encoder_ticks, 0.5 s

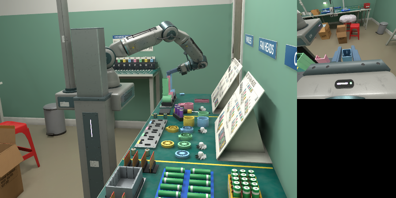R joints 68 66 26 71 22 103 -139, 435 -300 988, 1 95 -30, 100 -2 -1, 30. Torso joints 582. Base. Camera -1434 -548 1285, 95 20 -24, 20 -98 -4
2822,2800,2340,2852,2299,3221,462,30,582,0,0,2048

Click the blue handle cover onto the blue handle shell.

2826,2786,2339,2863,2300,3214,468,20,581,0,0,2048
